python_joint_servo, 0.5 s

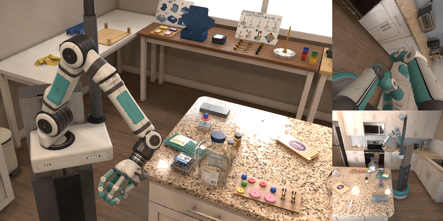R joints -49 18 123 -58 74 -137, 457 146 294, 46 -71 -54, -79 -60 12, 40, tips 0 28 100, 20 -6 147, 18 25 147, -15 20 147, -20 -6 147. Torso joints 845. Base. Camera 1342 10 1204, -80 29 -52, 32 95 4
arm.servo_j([-0.852, 0.315, 2.155, -1.006, 1.292, -2.383])
arm.gripper.move(0.040)
arm.move_thumb(0.000, 0.028, 0.100)
arm.move_index(0.020, -0.006, 0.147)
arm.move_middle(0.018, 0.025, 0.147)
arm.move_ring(-0.015, 0.020, 0.147)
arm.move_little(-0.020, -0.006, 0.147)
torso.move(0.845)
base.move(0.000, 0.000, 0.000)

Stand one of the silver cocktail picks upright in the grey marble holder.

arm.servo_j([-0.852, 0.316, 2.154, -1.005, 1.292, -2.383])
arm.gripper.move(0.039)
arm.move_ring(-0.014, 0.020, 0.147)
base.move(0.094, 0.009, 0.309)
